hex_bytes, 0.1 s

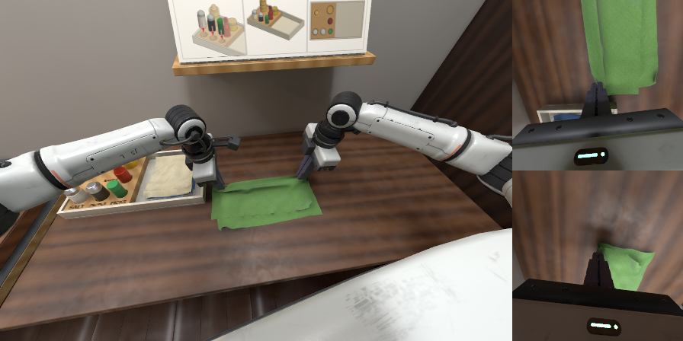R 149 466 392, -15 98 12, 15 15 -98, 2. L -113 468 351, 10 98 17, 16 15 -98, 2. Base. Head -19 49. Camera 1305, 0 75 66, 100 0 0

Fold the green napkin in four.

8047E783B7F98157FAFDA7FA7E78367F77F57FCFFF800800800800800
